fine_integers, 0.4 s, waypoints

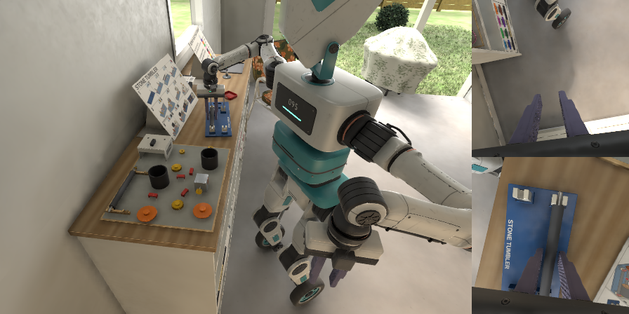R 234 -501 48, 0 0 -100, 93 -37 0, 29. L 339 430 177, 0 0 -100, -82 57 0, 32. Base. Camera 643 587 750, -35 -68 -64, -90 44 2
23416,-50123,4767,25998,17604,-36,2903,33898,42989,17709,14478,-27862,-22,3239,0,0,0

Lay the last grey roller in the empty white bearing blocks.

23411,-50040,6656,26008,17609,-55,2903,33906,42980,17727,14408,-27929,-71,3239,-7,0,-2
